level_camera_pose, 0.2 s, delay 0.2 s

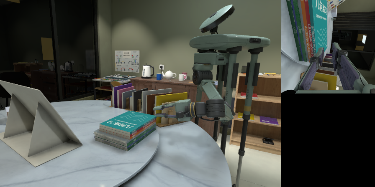R 88 253 791, -84 21 50, -18 -98 11, 21. Base. Camera 379, 0 21 98, 100 -1 0
R522563448416521550482402511021 B500500500

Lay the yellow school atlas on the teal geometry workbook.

R526559453418528550476404515021
